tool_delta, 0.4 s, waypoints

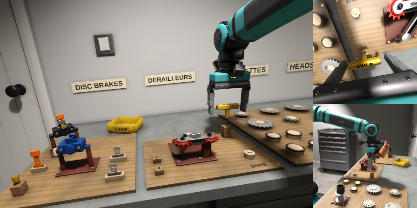R 220 179 524, -3 100 0, -99 -3 -11, 100. Camera 1108, -2 26 96, 100 8 0

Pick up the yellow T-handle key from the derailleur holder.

R500500510500500500500
